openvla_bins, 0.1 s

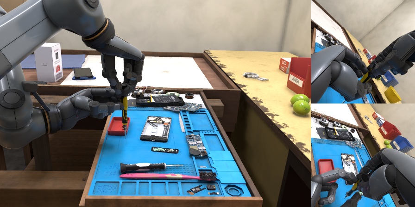R -74 -31 654, 1 92 39, 72 -28 64, 0, tips 16 39 122, 25 60 126, 6 46 120, -14 43 57. L -84 -1 662, 100 5 -4, -6 41 -91, 20, tips 17 -29 122, 25 -65 123, 6 -67 123, -13 -42 58. Camera 353, 3 -93 -36

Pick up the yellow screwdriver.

128 128 128 128 128 128 0 128 128 128 128 128 128 128 128 128 128 128 128 128 128 128 128 128 128 119 128 128 128 128 126 128 128 128 129 128 128 129
